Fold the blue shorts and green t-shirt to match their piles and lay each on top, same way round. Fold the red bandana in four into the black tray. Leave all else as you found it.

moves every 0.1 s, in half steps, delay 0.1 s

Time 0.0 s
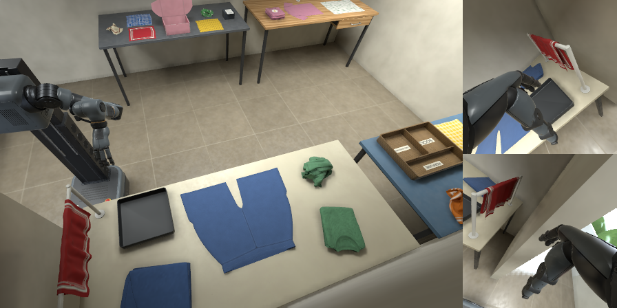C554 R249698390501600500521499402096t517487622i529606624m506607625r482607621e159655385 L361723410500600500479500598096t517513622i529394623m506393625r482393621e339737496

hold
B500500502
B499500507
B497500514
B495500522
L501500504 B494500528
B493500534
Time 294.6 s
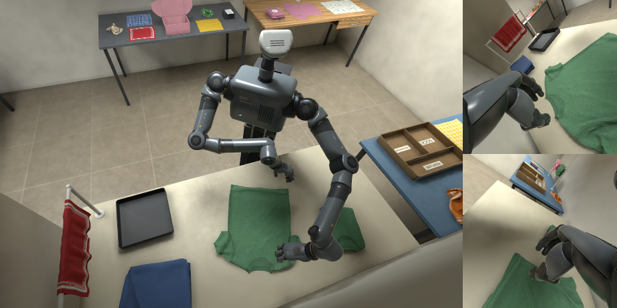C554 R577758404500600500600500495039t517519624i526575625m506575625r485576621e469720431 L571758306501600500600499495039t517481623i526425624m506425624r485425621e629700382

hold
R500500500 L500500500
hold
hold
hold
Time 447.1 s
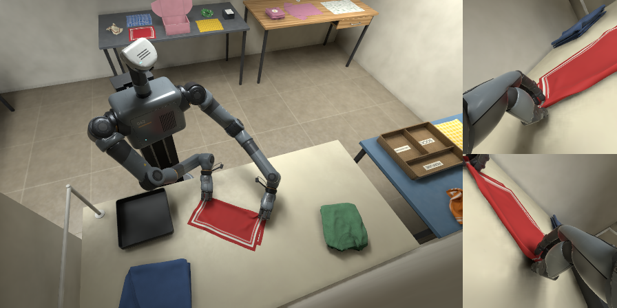C554 R479805395491596472509473404019t517529623i525565624m506565624r486564621e417730379 L556805370490595469522532592018t517470623i525436624m506436625r486436621e514734467

R501498507520500494500t500497500i500502500m500502500r500503500 L501496507521500493500t500505500i500498500m500498500r500497500
R503498508518500493500t500495500i500505500m500505500r500505500 L503496508521500493500t500505500i500495500m500495500r499494500
R503498508517500494500i500502500m500502500r500502500 L501496507518500493500t499500500m500498500r500497500
R501496510516500496500t500493500i501508500m500508500r499508500 L503496508517500494500t500506500i501492500m500492500r499492500
R503494511514500494500t500494500 L503494508517500494500i501493500m500493500r499494500
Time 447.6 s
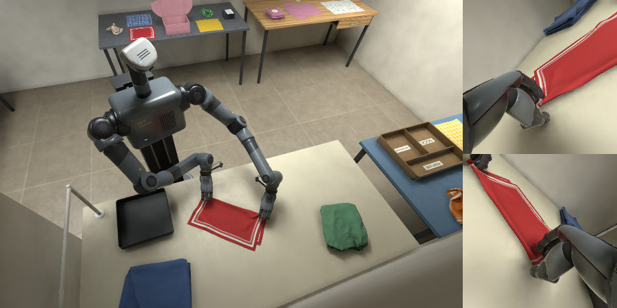C554 R480804398496599489508489401035t517521623i526573624m506573624r485573621e412731375 L556805373496599487524513596034t517479624i526428625m506428625r485428621e517730468

R503492511513500496500m500504500 L503492511516500496500
R503490511513500496500 L503490511514500494500r500498500e514484506
R503484508511500497500 L504486510513500496500
R503478508508500497500 L503478508508500497500
R501468507 L501468507504500499500
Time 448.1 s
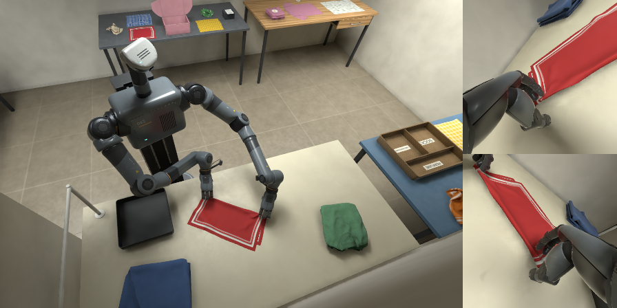C554 R481800401500600500507500400043t517517623i526577624m506577624r485578621e410731372 L558801376500600500524500597044t517483624i526423625m506423625r485423621e520726470

R501460504 L500460506
R501456501 L500454503
R499458499 L499456499
R497466497e503488489 L500466497
R499476496 L499476496
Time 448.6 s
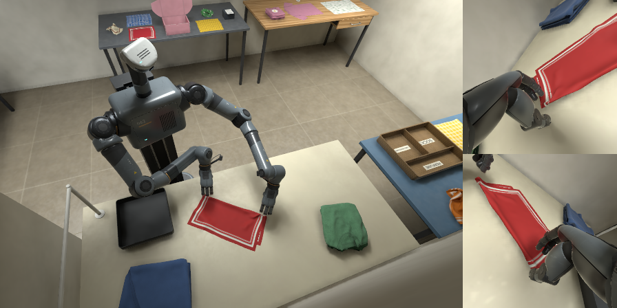C554 R481789401500600500507500400043t517517623i526577624m506577624r485578621e409728369 L558790376501600500524500597044t517483624i526423625m506423625r485423621e523723474

R500486497 L499486496
hold
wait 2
Lt500501500i500499501
Lt500507501i501491502m500495501r500505498
Lt500518501i502483501m500486501r502520488
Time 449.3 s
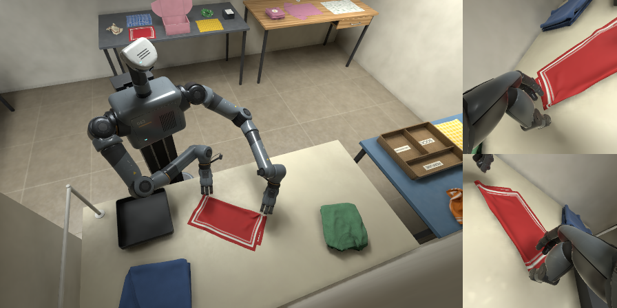C554 R481788401500600500507500400043t517517623i526577624m506577624r485578621e410728368 L557788376500600500524500597047t517485624i526420626m506422625r485424621e523723474

Lt500525499i502475498m500476500r503536466
R500500500 Lt500523497i502482498m500475499r502530456
Li501489498r501516459
Li500495499r500503480
Lr500501493
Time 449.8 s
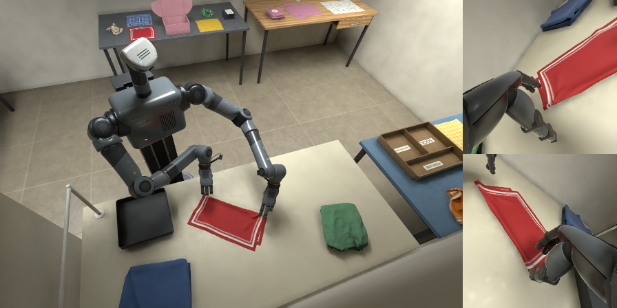C554 R481788401500600500507500400043t517517623i526577624m506577624r485578621e410728368 L557788376500600500524500597096t517512622i529395624m506394625r487460570e523723474

Lt500501500r500500496
hold
B502500500
B511500500
L500500500 B521500500
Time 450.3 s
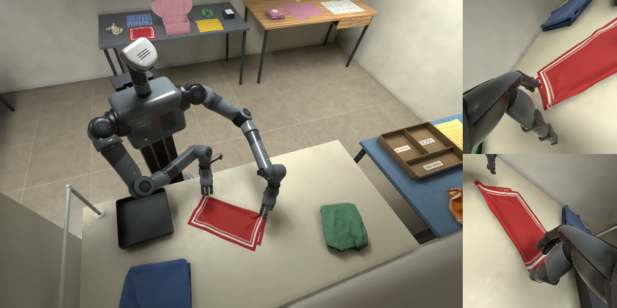C554 R481787400501600499507499400043t517517623i526577624m506577624r485578621e411728367 L558788375501600500524500597096t517513622i529395624m506393625r487460567e524723473

R503502494501500501500 B525500500
R504504493 B517500500
hold
hold
hold
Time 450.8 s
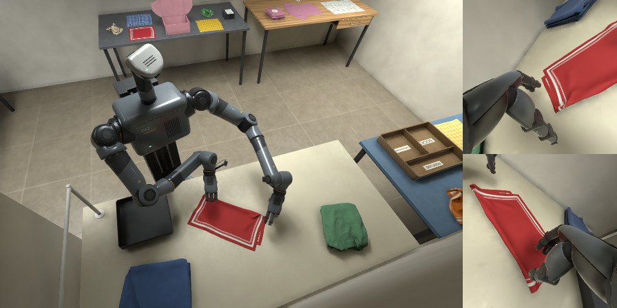C554 R486788392500600501507501400043t517517623i526577624m506577624r485578621e415728361 L563789368500600501524499597096t517513622i529395624m506393625r487460566e528723467

hold
hold
hold
hold
hold
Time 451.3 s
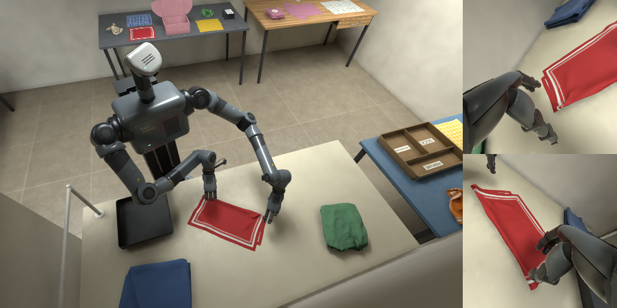C554 R486788393500600500507500400043t517517623i526577624m506577624r485578621e415728361 L563789368500600500524500597096t517513622i529395624m506393625r487460566e528723467

hold
hold
hold
hold
R494500494500498500500t500503500i500499500m500499500r500498500 L496502493500494500500t500493502i500502501m500502500
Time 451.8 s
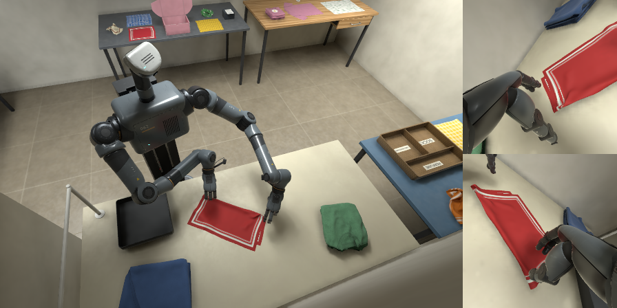C554 R486788393500600500507500400043t517517623i526577624m506577624r485578621e415728361 L563788369500600500524500597096t517513622i529395624m506393625r487460566e528723467

R489502489500496500500t500506500i500496500m500495500r500495500 L489500486500486500500t500487502i499507501m500507500
R484502482500494500500t500505500 L483502477500478500500t500483502i499512501m500512500
R481504476500492500500i500496500m500495500r500495500 L480504472500474500500t500487500i499512500m500512500
R481504473500492500500t500502500i500499500m500499500 L479504468500472500500t500491500i499510500m500512500
R481504473500492500500t501509498i500496499m500498499 L479502468500472500500t500490500i499510500m500512500
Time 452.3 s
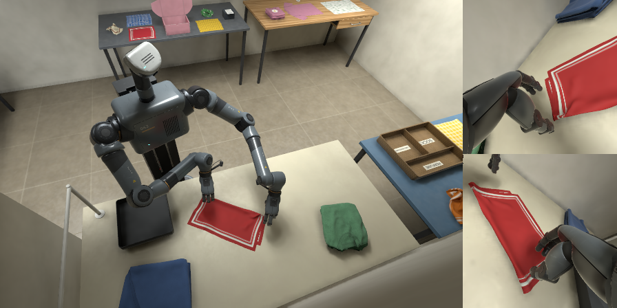C554 R482789388500600500513500401033t517522623i526573624m506571624r485572621e410727356 L558789362500600500503500600070t517495624i528409625m506407625r487460566e526725466

R479504476500492500500t501500500i500500501m500499500 L479504470500472500500t500487500i499511500m500512500
R479504476500492500500t501506499i500496500m500497500 L479504470499472499500t500486500i499510500m500512500
R480504475500492500500t500496501i500500501m500500501e477484475 L480502469499470499500i499511500m500512500
R480504475500492500500t499497501e477482475 L479502468499470499500t500502500i500501500m500502500
R480506475500492500500i500501500 L479504468500472500500t501492498i500506499m500505499r500500499
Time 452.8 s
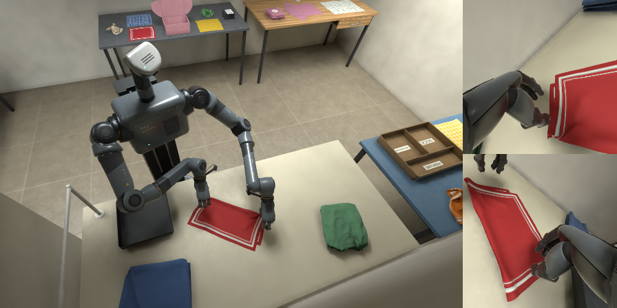C554 R476790381500600500521500402029t517525623i526571625m506570625r485571621e402723349 L553790354500600500475500597040t517480624i526424625m506424625r487460566e521732462

R481504473500492500500m500501500 L480504469500472500500t500500499i500504500m500502500r500500501
R481504476501492501500 L480502469500472500500t500496500i499506500m500505500
R481504476501492501500 L479502468499472499500i500501500m500501500r500500501
R480504475500492500500 L479504468500472497500t501485497i499507498m500507498r500500498
R480504475500492500500 L480504469501472499500t500499500i500501500m500502500r500500499
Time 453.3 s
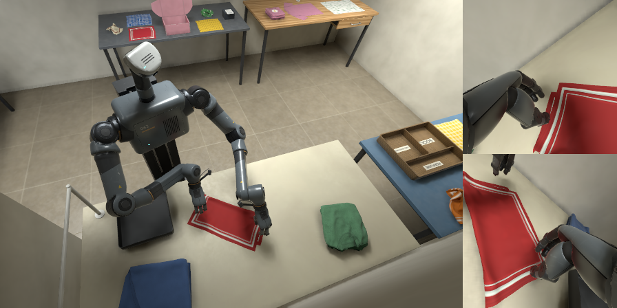C554 R471791374500600500529500404032t517523624i526571625m506571625r485571621e395720343 L547791345500600500450500587031t517476623i526429624m506428624r487460567e514737453

R480504475500492500500e474480480 L480502469500472500500t500494499i500504500m500504500r500500499
R480504475500492500500e476478482 L480502469500472500500t499507501i500497501m500499501r500500501
R480504475500492500500 L480504469500472500500
R481504476500492500500 L480504469499472499500
R481504476500492500500 L479502468499472499500
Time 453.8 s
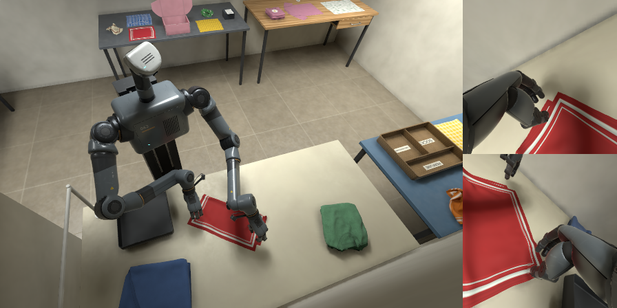C554 R466792367500600500537500407032t517523624i526571625m506571625r485571621e387715339 L542792336500600500428500570030t517476623i526429625m506430624r487460567e506739442

R480504475500492500500 L479504470500472500500
R480504475501492499500 L480502469501472499500
R481504476501492499500 L481502470501472499500
R486504480500494500500 L484502476500478500500
R490502487500496500500e490486493 L490502485500486500500
